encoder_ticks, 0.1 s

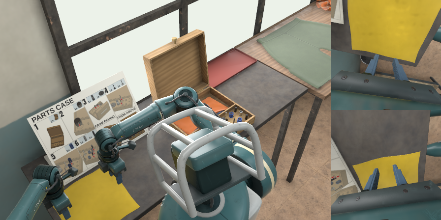R joints 104 5 -101 86 -75 82 -11, 427 51 871, -1 0 -100, -100 0 1, 39. L joints 119 56 -119 110 -77 80 -42, 431 266 875, 0 0 -100, -100 1 0, 40. Torso joints 271. Base. Camera -277 349 1907, 57 -45 -69, -65 -76 -5
3232,2104,899,3027,1198,2978,1918,39,3402,2682,689,3297,1173,2962,1571,40,271,0,0,2048

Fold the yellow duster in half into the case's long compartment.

3201,2100,874,3033,1165,2948,1921,39,3360,2680,676,3303,1136,2921,1588,40,271,0,0,2048
